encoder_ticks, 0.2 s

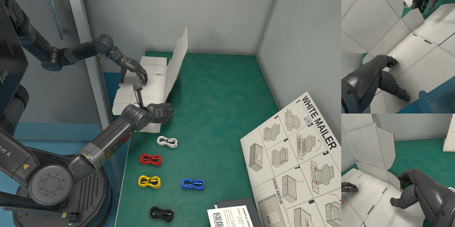R joints 50 29 -61 87 58 -36 59, 546 11 856, -9 75 -65, 100 8 -5, 56, tips 15 14 124, 21 86 125, 4 85 125, -12 88 122, -28 90 109. L joints 8 27 -5 116 29 -73 2, 451 251 811, 9 -1 -100, -96 27 -9, 96, tips 15 12 123, 21 -106 124, 4 -107 125, -13 -107 122, -28 -104 102. Torso joints 290. Base. Camera 487 -681 1533, 12 69 -71, 99 -13 4
2614,2375,1356,3035,2709,1636,2724,56,15,14,124,21,86,125,4,85,125,-12,88,122,-28,90,109,2135,2360,1987,3367,2376,1214,2067,96,15,12,123,21,-106,124,4,-107,125,-13,-107,122,-28,-104,102,290,0,0,2048

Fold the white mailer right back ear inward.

2567,2366,1372,3161,2482,1542,2922,70,15,5,124,21,93,124,4,89,125,-12,89,122,-28,91,109,2145,2358,1976,3345,2380,1194,2067,96,16,13,123,21,-107,123,4,-105,128,-13,-107,122,-28,-104,102,290,0,0,2048
